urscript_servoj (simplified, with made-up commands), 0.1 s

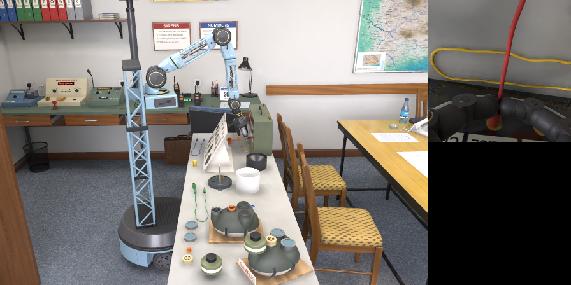R joints 6 56 0 119 0 -13 -89, 662 -64 68, 31 -3 -95, 12 99 0, 0, tips 0 -13 159, 30 105 171, 0 10 160, -30 105 171. Torso joints 699. Camera -158 -2461 1024, 22 90 -36, 97 -24 -2
servoj([0.1034, 0.9693, -0.0018, 2.0816, 0.0039, -0.2220, -1.5580])
rq_move(255)
set_thumb([0.000, -0.013, 0.159])
set_index([0.030, 0.105, 0.171])
set_middle([0.000, 0.010, 0.160])
set_ring([-0.030, 0.105, 0.171])
set_torso([0.699])

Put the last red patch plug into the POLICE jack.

servoj([0.1028, 0.9685, -0.0025, 2.0788, 0.0027, -0.2178, -1.5566])
set_thumb([0.000, -0.017, 0.158])
set_index([0.030, 0.121, 0.160])
set_middle([0.000, 0.014, 0.159])
set_ring([-0.030, 0.119, 0.161])
